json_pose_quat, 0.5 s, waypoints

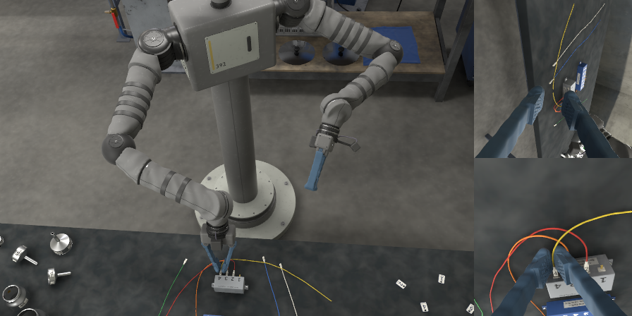R 665 -281 29, 30 -14 -94, 44 90 0, 2. L 572 67 147, 58 -59 -56, 40 -39 83, 24. Camera 1297 -350 1442, -57 15 -81, 35 93 -8
{"right": {"position": [0.665, -0.281, 0.029], "rotation": [0.165, 0.225, 0.959, -0.036], "gripper": 0.002}, "left": {"position": [0.572, 0.067, 0.147], "rotation": [0.436, 0.814, 0.341, 0.175], "gripper": 0.024}}

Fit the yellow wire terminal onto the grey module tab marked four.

{"right": {"position": [0.665, -0.280, 0.030], "rotation": [0.166, 0.225, 0.959, -0.036], "gripper": 0.017}}
